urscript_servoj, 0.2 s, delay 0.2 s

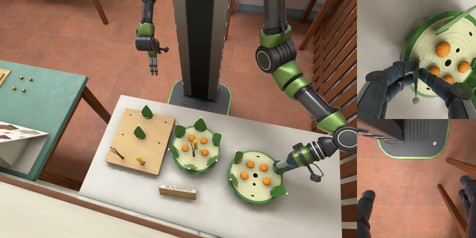R joints -6 -49 110 0 -102 1, 33 -225 742, -1 0 -100, 100 10 -1, 126, tips 0 -75 146, 12 74 147, -12 74 147. L joints 42 18 74 59 -101 86, 520 432 881, 16 -29 -95, 47 -82 32, 0, tips 0 9 145, 12 -7 146, -12 -8 146. Torso joints 697. Base. Camera 774 186 1713, -39 -19 -90, -25 96 -9
servoj([-0.1107, -0.8481, 1.9165, 0.0079, -1.7760, 0.0113]) # right
rq_move(0) # right
set_thumb([0.000, -0.075, 0.146]) # right
set_index([0.012, 0.074, 0.147]) # right
set_middle([-0.012, 0.074, 0.147]) # right
servoj([0.7287, 0.3228, 1.2847, 1.0246, -1.7701, 1.5007]) # left
rq_move(255) # left
set_thumb([0.000, 0.009, 0.145]) # left
set_index([0.012, -0.007, 0.146]) # left
set_middle([-0.012, -0.008, 0.146]) # left
set_torso([0.697])
set_base([0.000, 0.000, 0.0000])

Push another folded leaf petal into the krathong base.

servoj([-0.1102, -0.8479, 1.9171, 0.0076, -1.7771, 0.0108]) # right
servoj([0.7296, 0.3258, 1.2704, 1.0282, -1.7710, 1.4853]) # left
rq_move(249) # left
set_thumb([0.000, 0.012, 0.145]) # left
set_index([0.012, -0.009, 0.146]) # left
set_middle([-0.012, -0.010, 0.146]) # left
set_base([0.000, 0.000, -0.0001])
